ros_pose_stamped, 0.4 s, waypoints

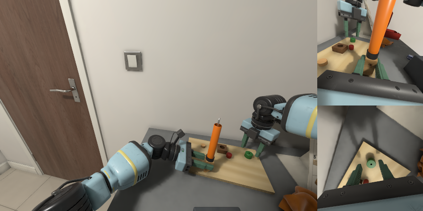R 643 -389 51, 0 0 -100, -88 -47 0, 48. L 574 -189 51, -19 -96 -19, -98 19 0, 28. Base. Camera 223 0 467, 90 0 -45, 0 -100 0
right_pose: {position: {x: 0.6435, y: -0.3890, z: 0.0513}, orientation: {x: -0.858, y: 0.514, z: 0.001, w: 0.002}}
right_gripper: {position: 0.0484}
left_pose: {position: {x: 0.5745, y: -0.1887, z: 0.0514}, orientation: {x: 0.490, y: -0.598, z: 0.404, w: 0.490}}
left_gripper: {position: 0.0281}
base: {forward: 0.0000, left: 0.0000, turn_left: 0.000}

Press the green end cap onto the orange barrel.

right_pose: {position: {x: 0.6422, y: -0.3889, z: 0.0454}, orientation: {x: -0.858, y: 0.513, z: 0.001, w: 0.002}}
left_pose: {position: {x: 0.5747, y: -0.1877, z: 0.0483}, orientation: {x: 0.491, y: -0.600, z: 0.401, w: 0.488}}
left_gripper: {position: 0.0000}
base: {forward: -0.0001, left: -0.0002, turn_left: 0.000}
